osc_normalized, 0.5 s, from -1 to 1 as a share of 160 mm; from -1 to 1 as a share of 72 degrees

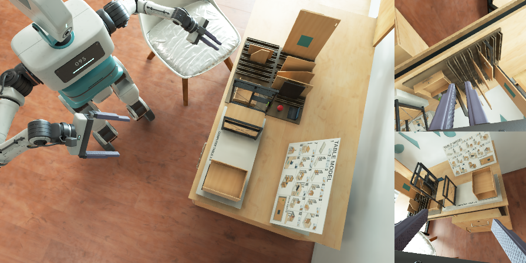R 501 -71 503, 38 65 -66, 35 -76 -54, 128. L 312 600 192, 61 44 -66, -30 90 32, 19. Base. Camera 914 -63 1482, -24 20 -95, 67 75 -1

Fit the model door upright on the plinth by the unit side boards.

[0.000, 0.000, 0.000, 0.000, 0.000, 0.000, -1.00, -0.009, 0.001, 0.003, 0.000, 0.000, 0.000, 0.70, 0.655, 0.025, 0.064]
